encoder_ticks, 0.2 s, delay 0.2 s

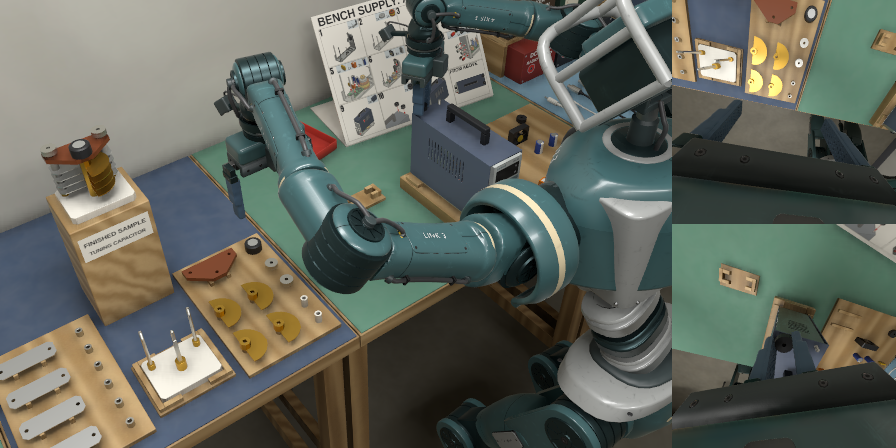R joints 102 4 -79 68 -83 105 -144, 488 24 195, -1 1 -100, 51 -86 -1, 23. L joints 5 118 13 99 121 -102 14, 344 446 273, 0 0 -100, 0 -100 0, 110. Torso joints 356. Base. Camera -458 839 1001, 63 -40 -67, -57 -82 -4
3205,2097,1145,2824,1108,3239,405,23,2102,3390,2200,3171,3425,886,2211,110,356,0,0,2048

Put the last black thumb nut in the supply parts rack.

3220,2098,1128,2820,1126,3230,404,20,2102,3391,2201,3170,3426,886,2211,110,355,0,0,2048
